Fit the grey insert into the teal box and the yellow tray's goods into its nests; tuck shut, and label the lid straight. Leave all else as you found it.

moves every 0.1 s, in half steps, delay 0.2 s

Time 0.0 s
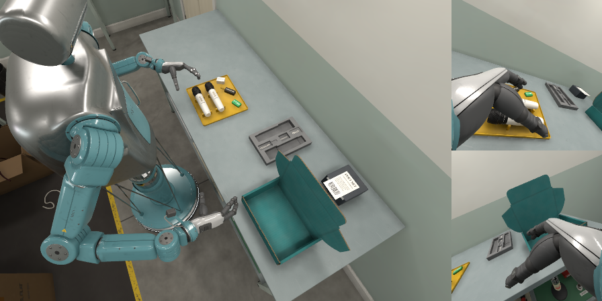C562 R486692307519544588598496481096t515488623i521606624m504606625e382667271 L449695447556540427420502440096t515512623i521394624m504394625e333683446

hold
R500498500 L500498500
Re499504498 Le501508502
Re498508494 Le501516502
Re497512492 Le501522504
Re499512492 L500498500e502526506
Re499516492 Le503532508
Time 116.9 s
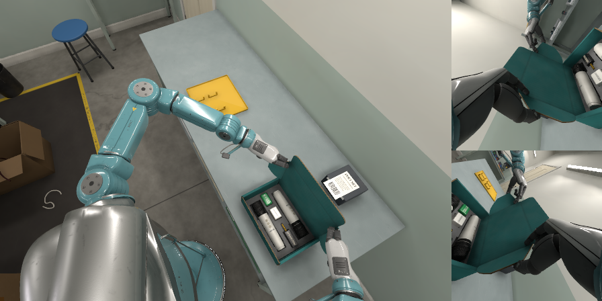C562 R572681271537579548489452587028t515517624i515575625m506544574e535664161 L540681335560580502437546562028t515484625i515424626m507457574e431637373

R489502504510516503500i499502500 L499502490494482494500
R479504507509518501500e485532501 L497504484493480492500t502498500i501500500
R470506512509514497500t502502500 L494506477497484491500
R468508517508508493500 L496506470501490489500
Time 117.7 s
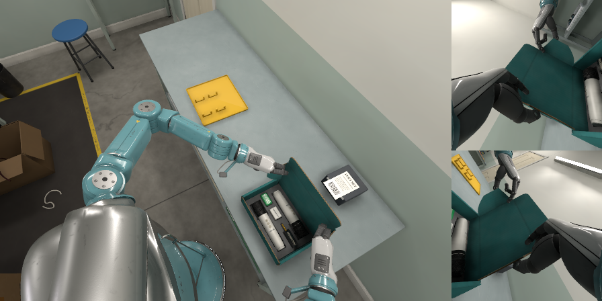C562 R565682274547573550502443582029t515516625i515577625m506544574e529676161 L538682327568573508433557548028t515483625i515424626m507457574e427660371

R493504509501500497500 L504504492499500498500
L503502497499500498500
hold
hold
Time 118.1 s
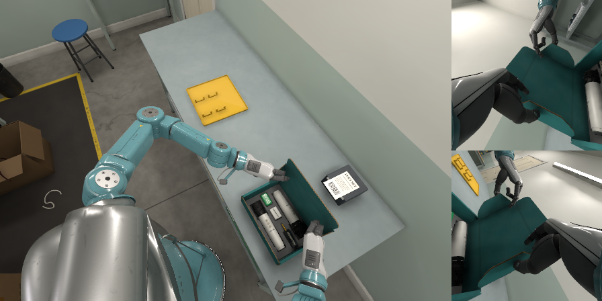C562 R562682277550569552499440580028t515517624i515576625m506544574e527680163 L539683323571570509436559549027t515482624i515424626m507457574e428665369

R496504499495490491500t501501500i500498500 L497506499511510501500t502500501i500503500
R491508499490480482500t500499500i500495500 L494508496521520499500t500500501i500506500
R490510497486474479500i500495500 L495510498525524500500
R492510496486474479500i500495500 L495510498525524500500t501500500i500506500
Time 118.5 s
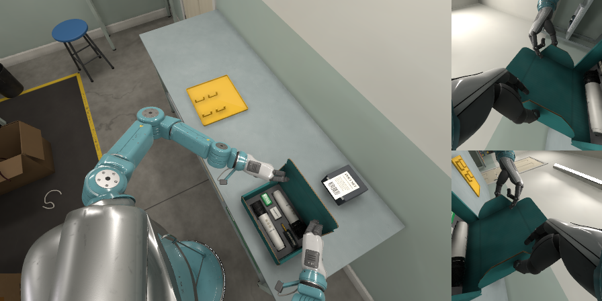C562 R561683277550569553496441581027t515518624i515576625m506544574e528679163 L538683322571569509437558552027t515482624i515424626m507457574e427665369

R494510496486476479500i500495500 L493510498525524500500t501499500i500506500
R494510496486476479500i500495500 L493510498525524498500i500506500
R494510496486476477500i500495500 L491510499525524498500t501499500i500506500
R495510493486476477500i500495500 L491510499525524500500i500506500
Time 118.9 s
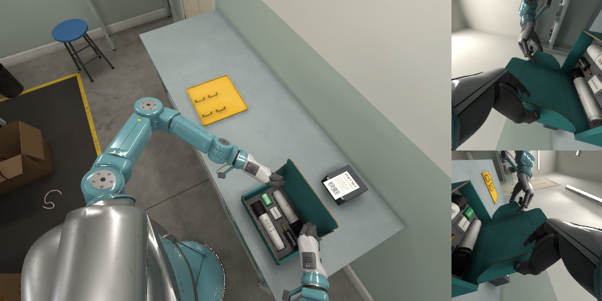C562 R560685276551566555473452583026t514516624i515570626m506544574e532668159 L537685322574567509449547572025t514484625i515432626m507457574e428655372

R495510493486474479500i500495500 L494510500527524499500i500506500
R497508492486476479500i500495500 L494508500527524499500i501506500
R498508494484476478500i500494500 L494508502525524500500i501507500
R496508495484476478500i500494500 L494508502525524500500i501507500
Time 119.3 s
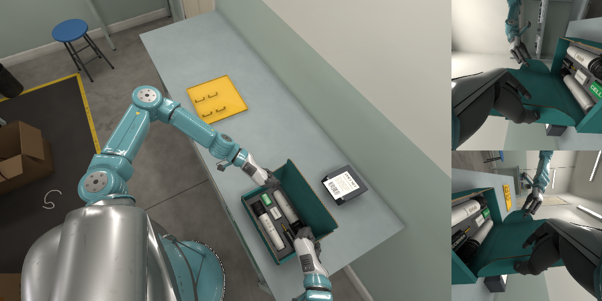C562 R559686275551564557451467581023t514515624i516564626m506544574e536656158 L535687321576564508463532587021t514484625i515439626m507457574e431643373

R497508497484476478500i501494500 L494510502526522502500t501496500i501506500
R497508497486476477500i501494500 L494508502528522501500t501488498i501509496m499500499
R499506496486476477500i501494499 L497508503527522499500t502475495i503518491m500500497
R501506496486478479500t501511499i501492496m500500499 L497506503525522500500t504465489i506525484
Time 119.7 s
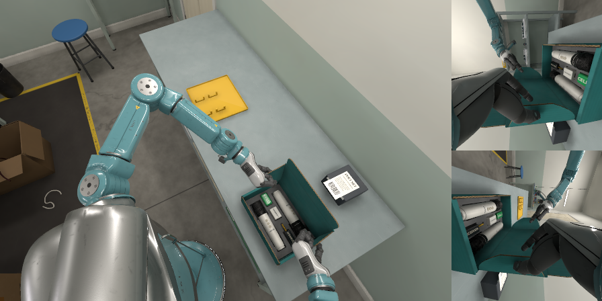C562 R558688274552562559434484574020t514515624i516557626m506544574e538650159 L534688322578562507479515597017t514484625i517447626m507457574e436629371

R501502497491486486500t502523496i503482491m500500497 L497504499515514501500t504469489i505521486m500500497
Rt503534491i505475485 Lt503469488i504522486m500500497
R498500501t503531489i505479486m500500497 L499500496m500500497
Rt502530489i504478487m500500497 Li505523486m500500497
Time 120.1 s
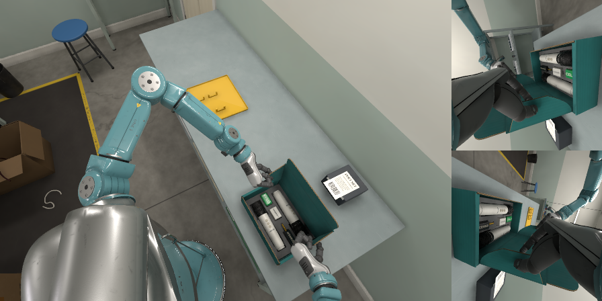C562 R558689273551560561423501564006t516523623i518544622m506544573e538650161 L534689323579560507493499600000t516472623i518458621m507456571e440619367

Rt502530489m500500497 Li505523485m500500497
Ri505477486m500500497 Lm500500497
Rt502530488i505477485m500500497
Rm500500497 Li505523484m500499497
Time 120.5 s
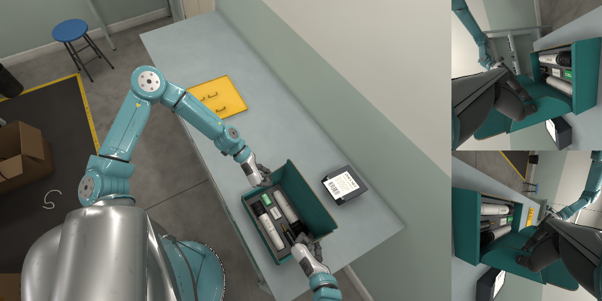C562 R558689273552560561423501564000t516527623i518541621m506544569e538650161 L533689323579561507493498600000t516472623i518459622m506456567e440619367

R496502501502500499500 L502502493501502497500
R492506503502500495500i505477484m500500497 L499506490502502493500
R485512501506500487500 L493512486506500487500
R481516500511500482500 L488516483509500482500
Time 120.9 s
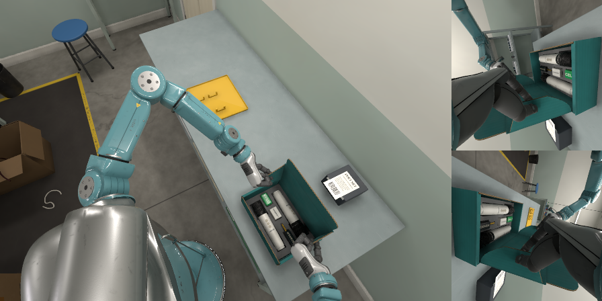C562 R558689273552560561423501564000t516527623i518541622m506544565e538650160 L533689323580560507493498600000t516472623i518459622m507455563e440619367

R478524497513500476500 L485522480512502475500
R473528496515498471500 L482528479515502469500
R471532495516496467500 L478532480516502467500
R471534495518496466500 L478534484516502467500
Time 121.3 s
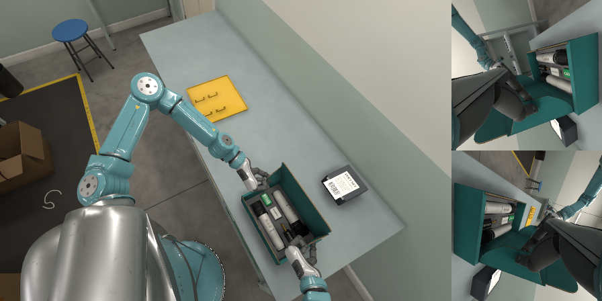C562 R555691272559549564424507565000t517527623i518541622m506544563e537651158 L531692320586549510492492599001t516472623i518458622m507455563e434632372

R475536494520498466500 L479536488515502465500
R478538493521498468500 L482538489517500464500t500469488
R480538492519498468500 L482538491518500466500
R485536493517500469500 L485536494517500469500
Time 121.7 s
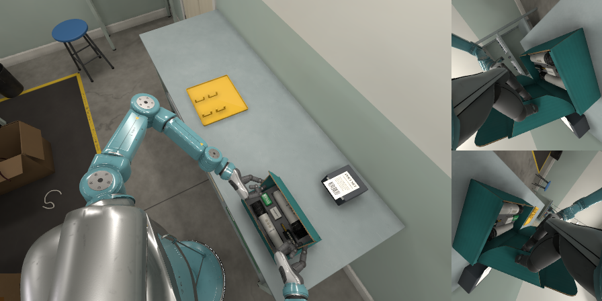C562 R550696271568526569427517566001t517527623i518541622m506544563e529666152 L527697317595526514490483598001t517472623i518458622m507455563e423656372

R489532493515500471500 L487532498514500472500
R493528492513498476500 L488528502511500477500t499470488i505525483
R495522493509498482500t500530488m500501500 L491522503509500482500
R497514497505500490500 L495514504507500489500
